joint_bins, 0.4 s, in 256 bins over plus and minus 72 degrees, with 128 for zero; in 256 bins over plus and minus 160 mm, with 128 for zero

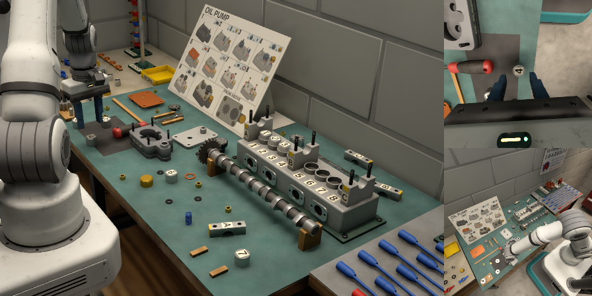R joints -58 31 115 -1 35 -39, 312 405 72, 0 -1 -100, -99 -13 0, 44. Torso joints 483. Base. Camera -135 -857 709, 50 72 -48, 83 -56 1

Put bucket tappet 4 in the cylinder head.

128 129 128 128 126 128 101 128 128 128 128
